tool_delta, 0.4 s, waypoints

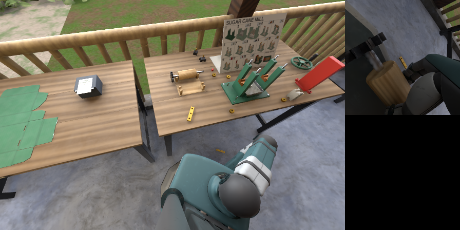R 319 1049 39, 25 91 -33, 28 26 92, 48, tips 16 14 125, 22 77 125, 5 77 125. Base. Head 26 61. Camera 1357, 0 87 49, 100 0 0

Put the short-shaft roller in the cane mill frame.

R382566418503502506485t503547484i498468490m500482495 B500500500
